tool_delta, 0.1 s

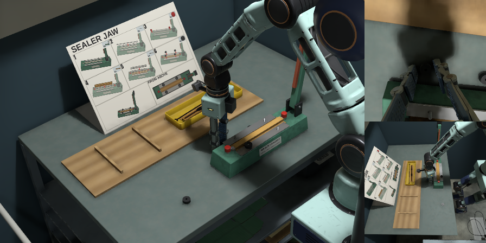R 27 1124 1338, -1 100 0, 49 0 87, 35. Base. Camera 1151, -5 61 79, 100 8 0

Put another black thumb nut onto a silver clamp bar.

R500500500500500500475 B500500500
